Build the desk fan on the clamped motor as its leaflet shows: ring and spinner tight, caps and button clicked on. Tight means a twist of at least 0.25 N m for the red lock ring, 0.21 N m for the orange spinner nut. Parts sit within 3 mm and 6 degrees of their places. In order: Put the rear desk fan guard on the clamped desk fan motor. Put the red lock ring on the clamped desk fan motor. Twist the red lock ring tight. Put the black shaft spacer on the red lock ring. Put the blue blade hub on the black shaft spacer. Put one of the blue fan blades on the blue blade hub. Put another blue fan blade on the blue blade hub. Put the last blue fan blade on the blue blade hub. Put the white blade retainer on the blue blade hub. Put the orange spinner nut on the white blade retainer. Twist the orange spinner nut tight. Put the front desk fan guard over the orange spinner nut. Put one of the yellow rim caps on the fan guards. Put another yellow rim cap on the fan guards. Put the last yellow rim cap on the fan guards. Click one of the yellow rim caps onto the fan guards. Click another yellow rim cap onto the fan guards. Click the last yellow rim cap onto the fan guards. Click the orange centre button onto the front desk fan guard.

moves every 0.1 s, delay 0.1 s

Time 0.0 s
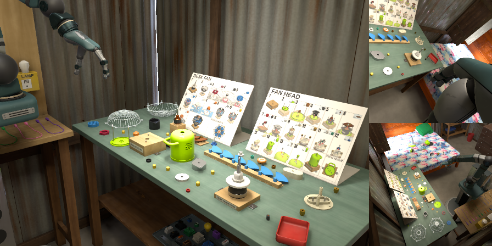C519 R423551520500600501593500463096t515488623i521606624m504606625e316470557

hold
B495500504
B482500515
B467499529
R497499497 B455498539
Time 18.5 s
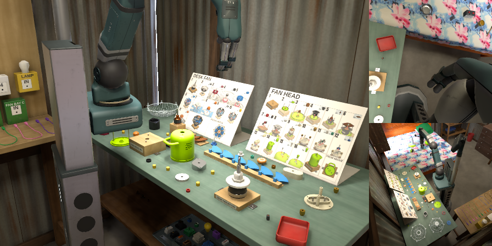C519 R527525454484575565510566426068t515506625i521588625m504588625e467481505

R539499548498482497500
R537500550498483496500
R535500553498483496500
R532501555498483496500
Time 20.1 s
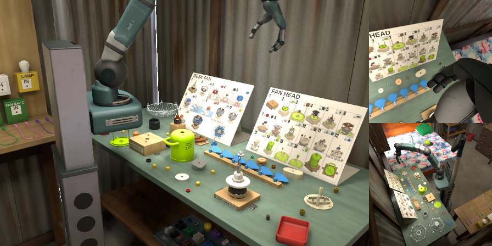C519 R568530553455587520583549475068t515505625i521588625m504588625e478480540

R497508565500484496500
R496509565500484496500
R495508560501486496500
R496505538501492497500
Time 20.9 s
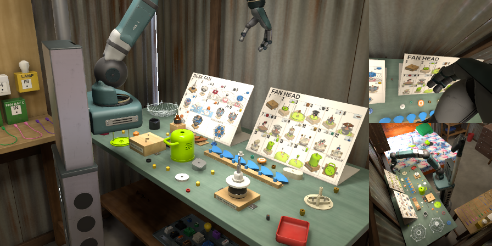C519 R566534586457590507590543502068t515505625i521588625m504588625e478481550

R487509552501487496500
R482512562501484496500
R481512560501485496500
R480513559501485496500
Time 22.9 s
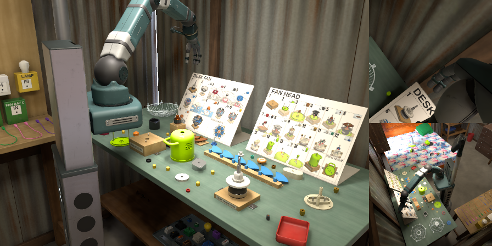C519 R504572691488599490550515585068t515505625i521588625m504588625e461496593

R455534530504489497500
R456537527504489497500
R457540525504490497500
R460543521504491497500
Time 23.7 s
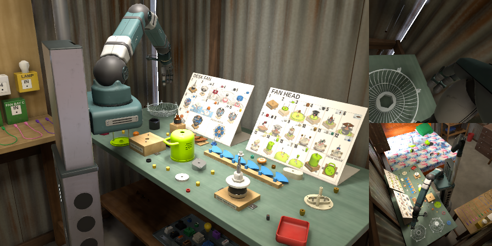C519 R472607712498600497524503597068t515505625i521588625m504588625e452513609

R489532503503497499500
R492524502502498499500
R494518502501498499500
R496511502
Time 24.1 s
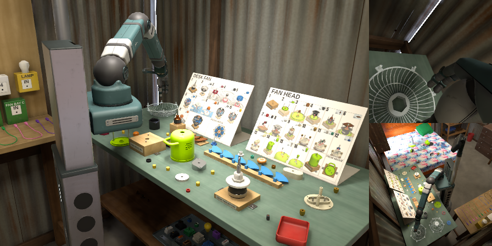C519 R467620714500600501520499598068t515505625i521588625m504588625e451519613

R498506501
R499502500
hold
hold
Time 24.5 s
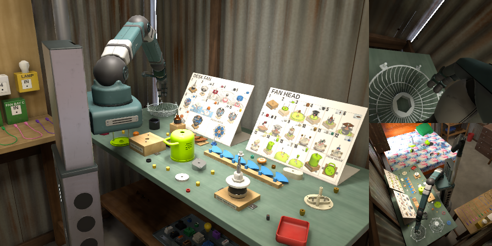C519 R467623714500600501519499598068t515505625i521588625m504588625e451521613

hold
R500503502
R500508504
R500518509
R500528514
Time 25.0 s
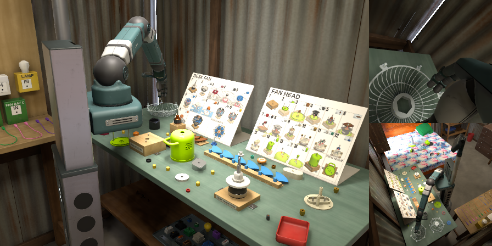C519 R467625716500600501519499598068t515505625i521588625m504588625e451525615

R500533516501499500500
R500534514
R500530509
R500526504
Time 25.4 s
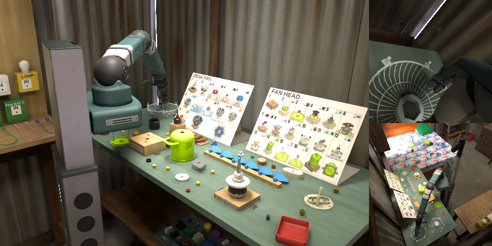C519 R467639722500600501518499598068t515505625i521588625m504588625e451542619

R500521501
R500515500
R500509500500500500500
R501504500
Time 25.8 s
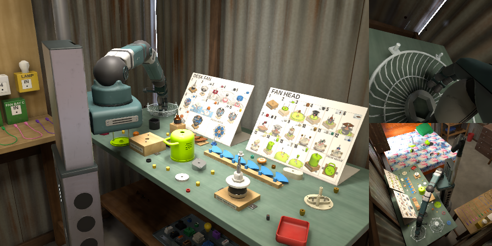C519 R466648722500600501518499598068t515505625i521588625m504588625e451548620

hold
hold
hold
R500500500t500504500i500495500m500495500
R500499500
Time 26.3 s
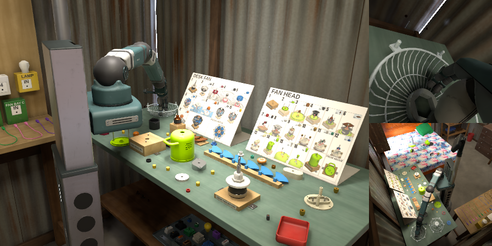C519 R467648722500600501518499598068t516506625i521588625m504588625e451549620

Rt500505500i500495500m500495500
Rt500504500i500495500m500495500
Rt499504500i500495500m500495500
Rt499499500i500495500m500495500
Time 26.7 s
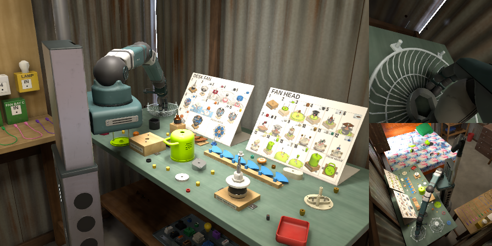C519 R467648723500600501518499598057t516510625i521581625m504582625e451548620

Ri500495500m500501500
Rt500499500i500495500m500501500
Ri500495500
Rt500505500i500498500m500497500
Rt501513499i500494499m500495499
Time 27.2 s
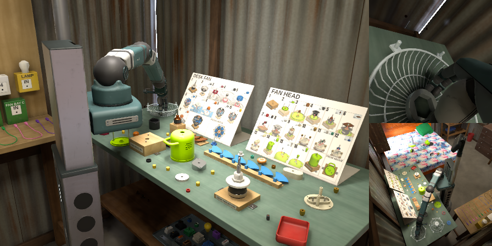C519 R467648723500600501518499598055t515508625i521576626m504581626e451548620

Rt501520498i500490498m500493499
Rt501519498i500489498
Rt501520497i499486497m500492498
hold
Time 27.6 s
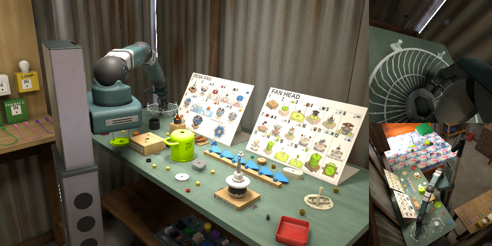C519 R467648723500600501518499598051t515511624i522575625m504579625e451548620

hold
R500497500
R500493500
R501483499
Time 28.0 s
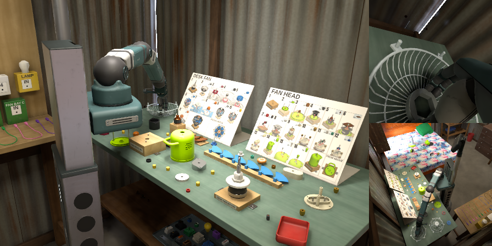C519 R467647723500600501518499598051t515511624i521575625m504579625e451547619

R502471498
R505456498500501500500
R507445497
R510440495500502500500
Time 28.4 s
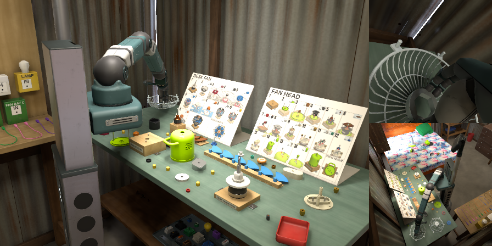C519 R469629722500600502519498598051t515511624i521575625m504579625e452533617

R513439494500502500500
R520442491499503500500
R528447486499505500500
R535454481499506500500
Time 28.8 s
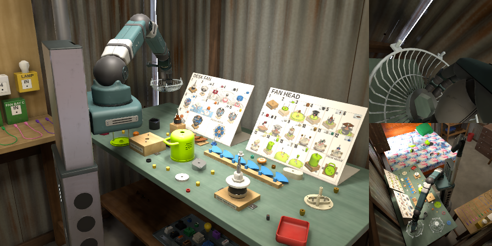C519 R477604718500600502524498597051t515511624i521575625m504579625e454515610

R541460477500507500500
R546466474500508500500
R549471471499509500500
R550477467499509500500
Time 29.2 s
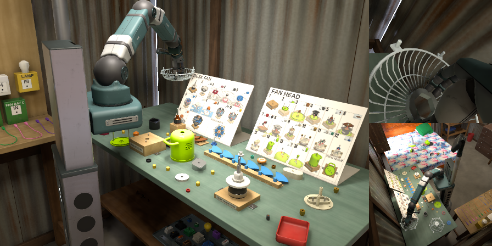C519 R496589706500600502536498593051t515511624i521575625m504578625e460504601

R550481464499509500500
R550483462500509500500
R549485460500510500500
R547488457499510500500
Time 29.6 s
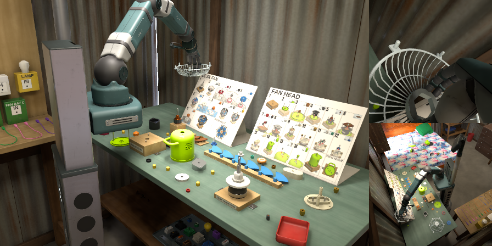C519 R516582690501600502549498587051t515511624i521575625m503578625e466496591

R546489455499510500500
R545491453500510500500
R543493452500510500500
R541494450499510500500
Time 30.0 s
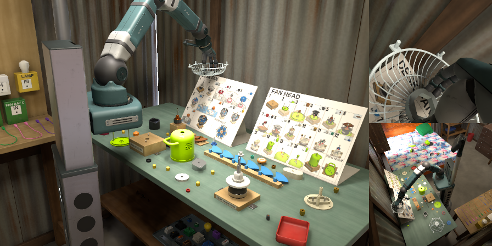C519 R535578670501600502562498579051t515511624i521575625m503578625e470490581

R539494448499511500500
R537495446500511500500t500520498m501494500
R535496444500511500500
R532497443499511500500
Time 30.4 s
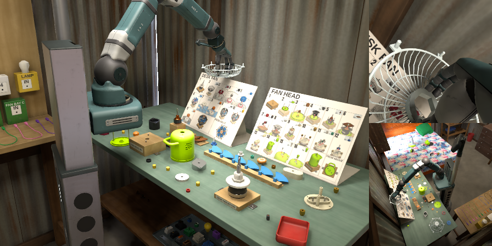C519 R550576647501600502574498567051t514511624i521575625m504579625e473485570

R528498446499510500500
R517499465499506500500
R507499486
hold
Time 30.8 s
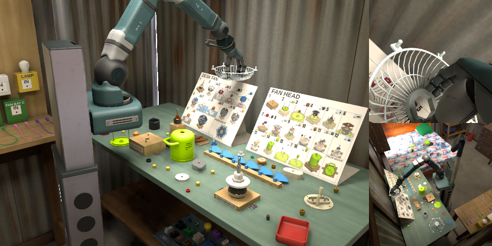C519 R558575632501600501580499560051t514511624i521575625m504579626e474483564

hold
hold
hold
R509499475500505500500
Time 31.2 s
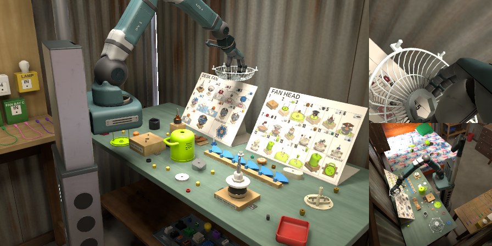C519 R558575632501600500580499560051t514511624i521575625m504579626e474483564

R519499450500510500500
R520498439501512500500
R518499438500512500500
R515499438499511500500
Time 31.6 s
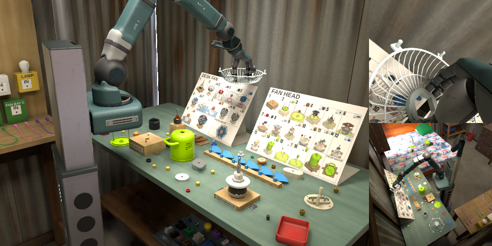C519 R565575609501600501589499546051t514511624i521575625m504579626e473480556

R512499436499512500500
R509499433500512500500t502520497m501493498
R506499434500512499500
R503500434499512500500
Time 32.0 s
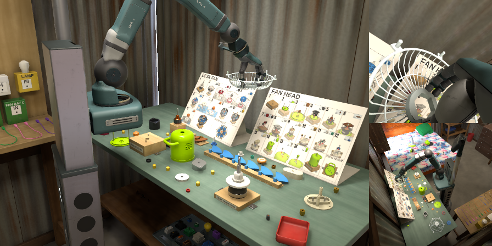C519 R569575582502600501596498529051t514511624i521575625m504578625e470476547

R499500434499513500500
R496500433500513500500
R492500433499513500500
R488501434499513500500
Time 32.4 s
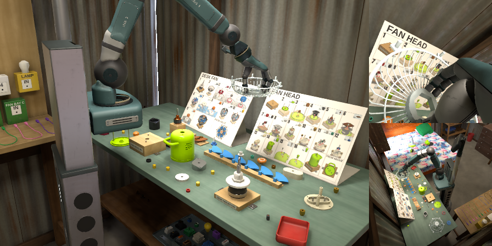C519 R566575554501600501599498510051t514511624i521575625m504578625e465474539

R485502435499513500500
R482503436499514501500
R478504437499514501500
R475506439499514500500t503520498
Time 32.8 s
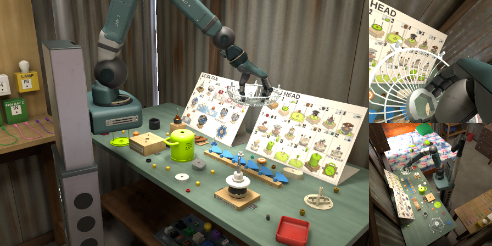C519 R559577528501600501599499490051t514511624i521575625m504578625e458471534

R472510441499514500500
R469515443499514500500
R468521448499514500500
R471529456499512501500
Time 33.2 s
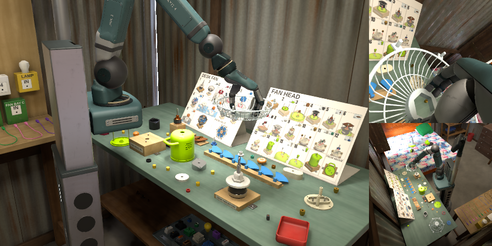C519 R546583505502600500595498469051t516511624i521575625m504578625e455471530

R475536465499510501500
R483537476499506500500
R489535485499504500500
R493528492
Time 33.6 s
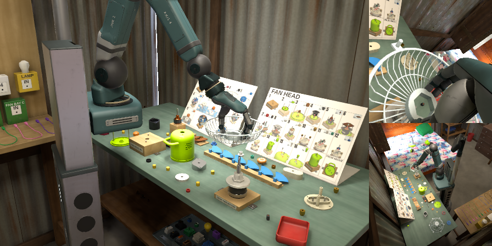C519 R538598495502600500591498460051t516511624i521575625m504578625e463474524

R496521496
R498513498
R499507498t500520498
hold
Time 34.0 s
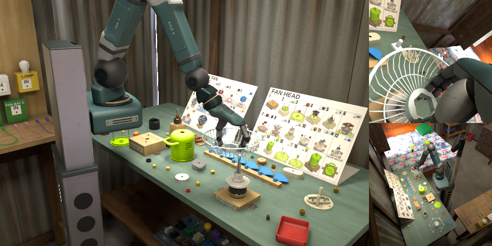C519 R537605494501600499591499459051t516511624i521575625m504578625e468476521

hold
R500500500
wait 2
R502500499
R504501498
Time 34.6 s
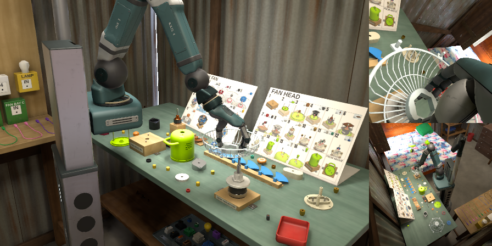C519 R537605494501600499591498459051t515511624i521575625m504578625e469477521

R509502497
R514504495
R514510494
R511516496
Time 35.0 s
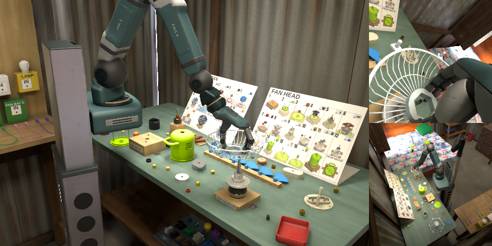C519 R542607492501600499591499459051t515511624i521575625m504578625e474479519

R507521498
R503525499
R500527500500500500500
R500526500
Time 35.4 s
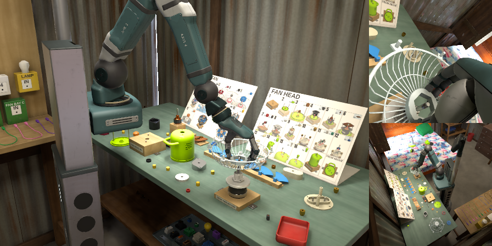C519 R544617491501600499591499459051t515511624i521575625m504578625e483486515

R500521500
R500516500
R499513500
R499511500
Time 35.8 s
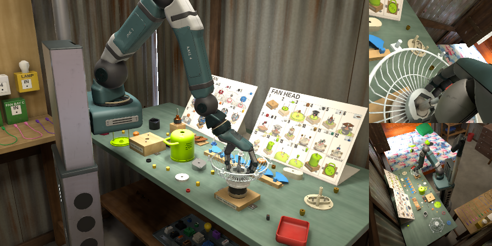C519 R544626491501600500591499459051t515511624i521575625m504578625e488491512

R500508500
R500504500
R500501500
hold
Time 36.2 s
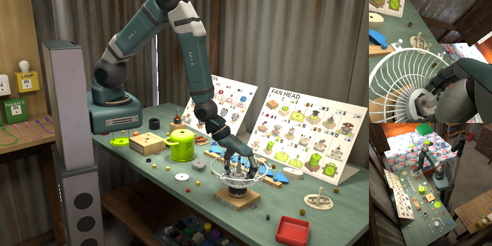C519 R544628491501600499591499459051t515511624i521575625m504578625e490493511

hold
R500501501498497501500t501517498i499489498m501495499
R500501501496493502500t501514499i499491499
R500501501493489503500t501512499i499492499m501496500
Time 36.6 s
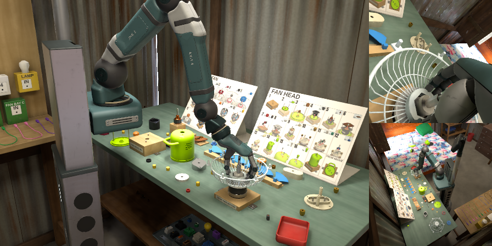C519 R544629491500600498593499462051t515511624i521575625m504578625e490493512

R501501502490485504500t501511499m501497500
R500501503489484503500t500510500i499493499
R499501502489485502500t500509499
R499501501491488502500
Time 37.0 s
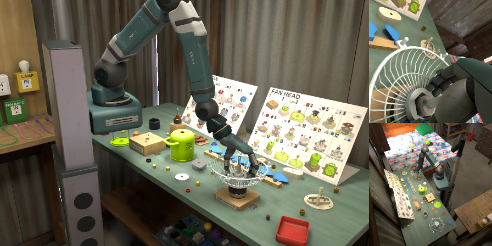C519 R544629492498598483599499483052t516510625i521575625m504579626e491493513

R499500501494491501500i499494499
R499500500496495501500t499508500
hold
R500500500500500500500
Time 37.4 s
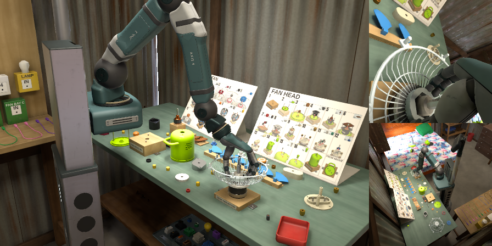C519 R544629492499597474600500494052t516510624i521576625m505579626e491493513

hold
Rm500497499
R499501500
hold
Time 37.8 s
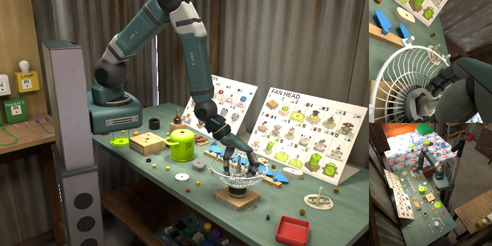C519 R544629492499597474600500494052t515510625i521576625m504579626e491493513

R500503499
R500504499
R499504500
hold
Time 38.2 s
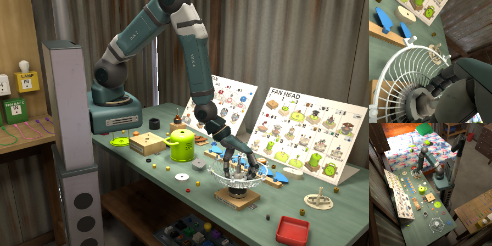C519 R544630492499597474600500494052t515510625i521575625m504579625e492494513

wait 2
Rt500504500i500497500m500499500
Rt501500500i501500500m500499500
Rt500498500i500502500m500502500
R500502499t500496500i500504500m500504500
Rt500493500i500512500m500509500
Rt500495500i500513500
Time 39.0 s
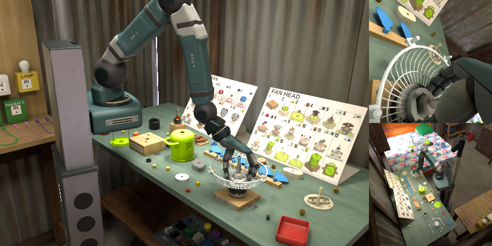C519 R544630492499597474600499494057t515508625i520577625m504582626e492494513

Ri501514500m500504500
Ri501509500
Rt501502500i501504500
Rt501505500i500495500m500498499
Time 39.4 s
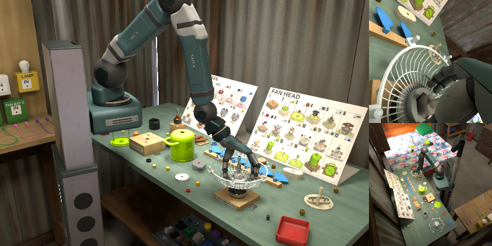C519 R544630492499597474600499494070t515504625i521591625m504588626e492494513

R500501500t501512500i500488500m500496499
Rt501519499i500483500m500493499
Rt501515499
R500500499t501508499i501493499m500495500
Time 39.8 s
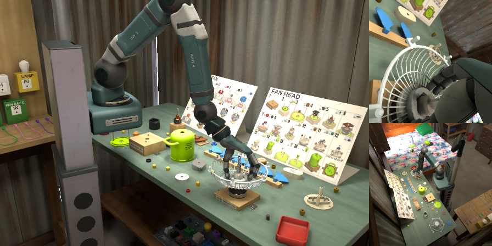C519 R544630492499597475600500494054t515512625i520580625m504582625e492494513

R501497499t501505500i501498500
R501490499t500502500i500499500m500499501
R500479500t500501500i500501500
R501472502t500503500i500498500m500498500
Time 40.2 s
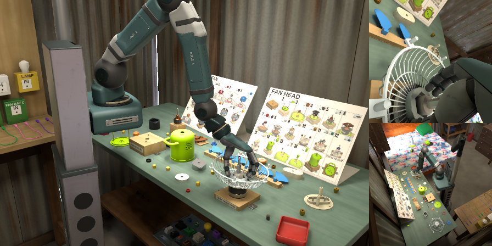C519 R544626492499597474600500494050t515513625i521578625m504580625e489491514

R503469507500498500500t500493500i500510500m500507500
R506471519501496500500m500508500
R509475534501493500500i500508500
R511480547501490500500
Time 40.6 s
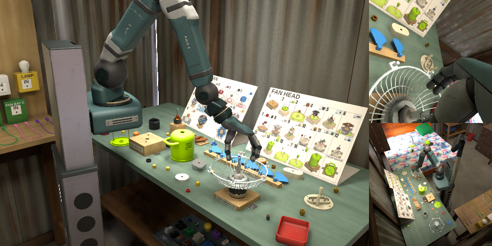C519 R546613500501597475600499500064t515507625i521587625m504587625e480483521

R512485557502488500500
R510489563502487500500
R507491565502487500500
R502492567503487500500
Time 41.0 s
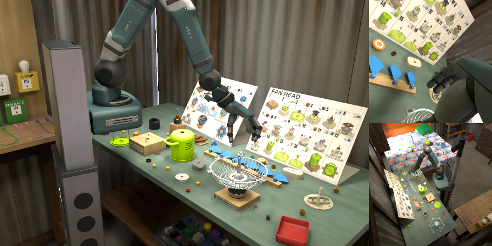C519 R551608521505597477599499517065t515507625i521587625m504587625e478480529

R498493567503487500500
R495494567502486501500
R491495568502486501500
R487495567503487500500
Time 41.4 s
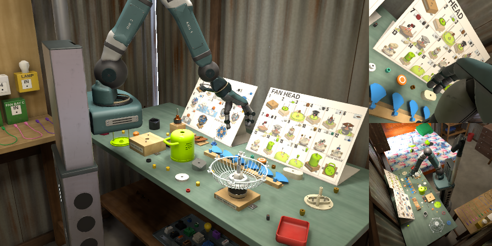C519 R549605552508598482592499539066t515507625i521587625m504587625e474478541

R483496566503487500500
R479497565502486501500
R475497564502486501500
R472498562503487501500
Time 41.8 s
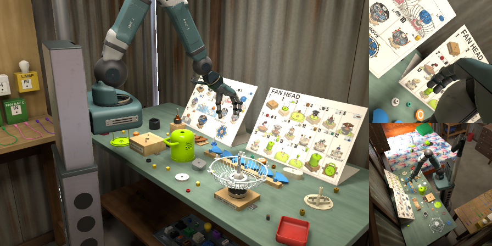C519 R541603579511598486582499557066t515507625i521587625m504587625e470477549

R468499560503487501500
R464501558502486501500
R460502556502486502500
R456503553502486502500
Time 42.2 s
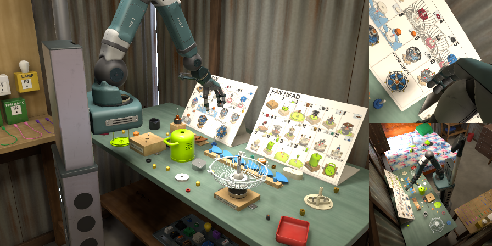C519 R527603603512599491569498572066t515507625i521587625m504587625e465477557

R453504550502486502500
R450505547502486502500
R448506544502486502500
R445507541502486502500
